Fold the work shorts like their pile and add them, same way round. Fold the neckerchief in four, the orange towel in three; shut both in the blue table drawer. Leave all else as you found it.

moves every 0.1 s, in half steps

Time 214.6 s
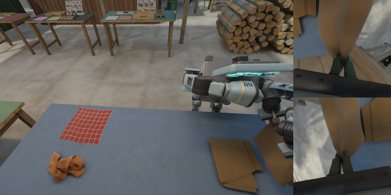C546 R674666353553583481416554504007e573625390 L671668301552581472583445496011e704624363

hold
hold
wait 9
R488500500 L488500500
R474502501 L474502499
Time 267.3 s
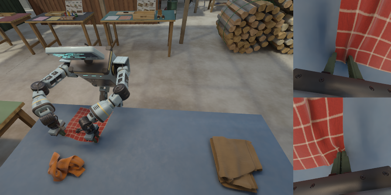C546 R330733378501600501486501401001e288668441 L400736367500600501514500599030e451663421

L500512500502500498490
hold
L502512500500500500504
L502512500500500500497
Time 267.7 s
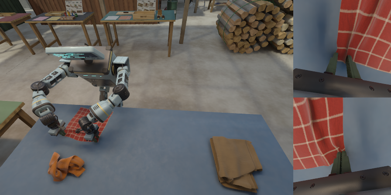C546 R330733378501600501486501401001e288668441 L400736367500600501514499599024e450663421

hold
hold
hold
L502512500500500498491
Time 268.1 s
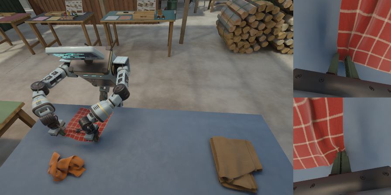C546 R330733378501600501486501401001e288668441 L400736367500600501514499599018e450663421

L502512500500500498491
L502512500502500498503
hold
L502512500500502498494
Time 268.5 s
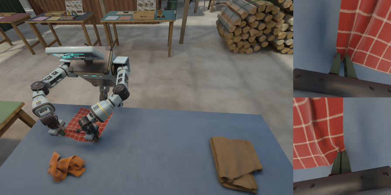C546 R330733378501600501486501401001e288668441 L400736367500600501514499599012e450663421

L502512500500502498494
hold
L502512500502500500506
L502512500502500500495
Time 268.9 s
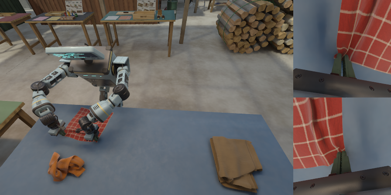C546 R330733378501600501486501401001e288668441 L400736367500600501514499599007e450663421

hold
L502512498500500498500
hold
hold
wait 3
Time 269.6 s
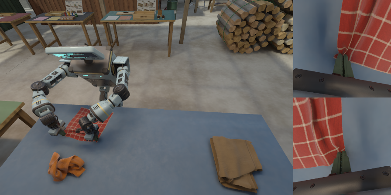C546 R330733378501600501486501401001e288668441 L400736367500600501514499599002e450663421

R500498504500500502500 L502502502498500498500
R500486506496502502500 L502492506496500500500
R500468510492502502500 L504476512494502500500
R502452516490502502500 L504462518490502500500
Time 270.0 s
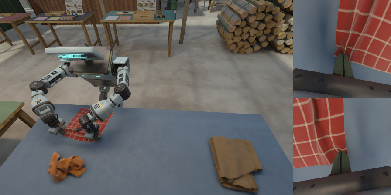C546 R330730379499600498485498401001e285666442 L400734368500600498515502599002e453661422

R504450520488504502500 L504462522488502502500
R506454522486504502500 L506466522486504504500
R506458526486504502500 L506468522486506502500
R506458530486504502500 L506470526486504502500e534468515
